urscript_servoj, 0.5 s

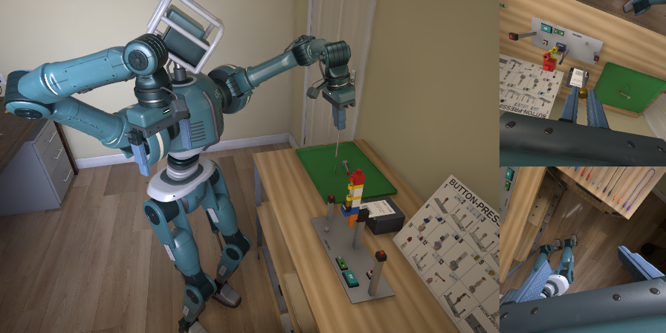R joints 2 132 26 98 -43 105 -156, 328 -351 547, 0 0 -100, 0 -100 0, 110. L joints 119 25 -97 77 -75 103 -79, 518 145 454, 12 12 -99, -76 65 -1, 14. Torso joints 456. Base. Camera 824 -741 916, -49 67 -56, 82 57 -4
servoj([0.0347, 2.3037, 0.4454, 1.7122, -0.7461, 1.8275, -2.7260]) # right
rq_move(0) # right
servoj([2.0849, 0.4375, -1.6917, 1.3467, -1.3082, 1.7921, -1.3861]) # left
rq_move(222) # left
set_torso([0.456])
set_base([0.000, 0.000, 0.0000])

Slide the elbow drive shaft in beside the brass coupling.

servoj([0.0355, 2.3040, 0.4459, 1.7129, -0.7447, 1.8277, -2.7250]) # right
servoj([2.0116, 0.0782, -1.6962, 0.7626, -1.3722, 1.7855, -1.6807]) # left
rq_move(255) # left
